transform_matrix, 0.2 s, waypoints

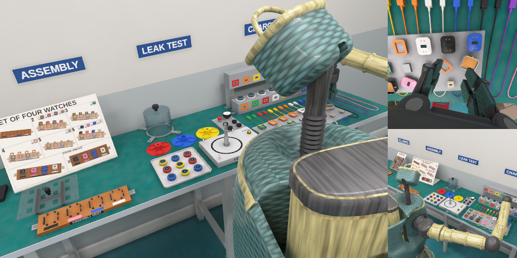R 743 -503 866, 1 0 -100, -3 -100 -1, 52. Base. Camera -394 293 1459, 87 -10 -49, -17 -98 -11
matrix: 1.000 -0.030 0.006 0.743 -0.030 -1.000 0.005 -0.503 0.006 -0.005 -1.000 0.866; gripper: 0.052
base: 0.000 0.000 0.000

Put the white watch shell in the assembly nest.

matrix: 0.997 -0.078 0.008 0.763 -0.078 -0.997 -0.002 -0.534 0.008 0.002 -1.000 0.845
